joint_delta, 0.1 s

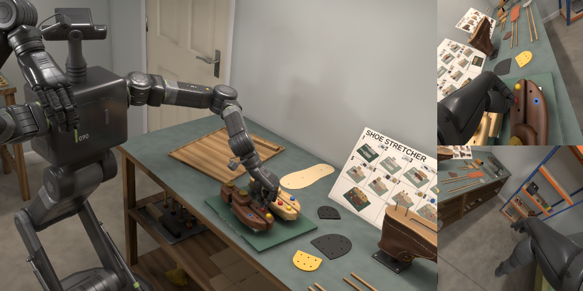R joints 128 48 -64 82 -94 115 -147, 422 -307 578, 0 0 -100, 100 0 0, 96, tips 15 -12 123, 21 106 124, 4 106 125, -13 107 122, -28 104 102. L joints 71 60 -78 100 45 -66 63, 542 332 99, 0 0 -100, -97 -26 -1, 0, tips 13 -43 124, 16 -53 126, 6 -43 71, -10 -41 63, -22 -39 57. Torso joints 303. Base. Camera 1285 -775 1022, -58 67 -47, 73 68 6

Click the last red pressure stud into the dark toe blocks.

L518513514511526479479501t502492498i501508497m500500500r500500500l501500501
